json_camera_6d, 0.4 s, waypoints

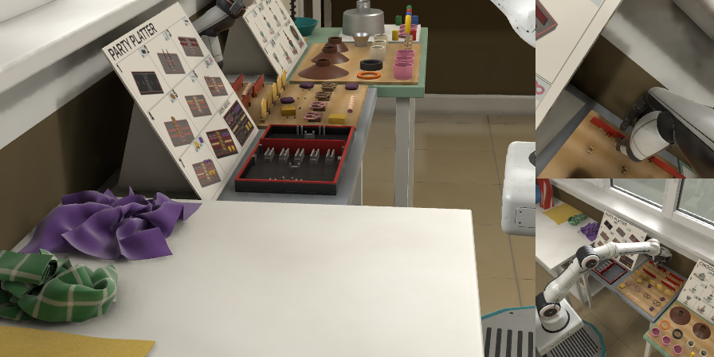R -153 -183 1882, 4 93 36, -98 -3 18, 5, tips 21 47 176, 22 86 178, 9 62 105, -14 57 94, -30 55 85. Base. Camera 1266, -4 -93 -35
{"arm": {"position": [-0.153, -0.183, 1.882], "rotation": [-0.174, 0.357, -0.918, -0.984, -0.027, 0.176], "gripper": 0.005, "thumb": [0.021, 0.047, 0.176], "index": [0.022, 0.086, 0.178], "middle": [0.009, 0.062, 0.105], "ring": [-0.014, 0.057, 0.094], "little": [-0.030, 0.055, 0.085]}, "base": [0.000, 0.000, 0.000]}

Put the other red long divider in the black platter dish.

{"arm": {"position": [-0.153, -0.177, 1.885], "rotation": [-0.174, 0.359, -0.917, -0.984, -0.029, 0.175], "gripper": 0.004, "thumb": [0.021, 0.049, 0.176], "index": [0.022, 0.084, 0.178], "middle": [0.009, 0.062, 0.106], "ring": [-0.014, 0.057, 0.093], "little": [-0.030, 0.055, 0.085]}, "base": [0.000, 0.000, 0.000]}
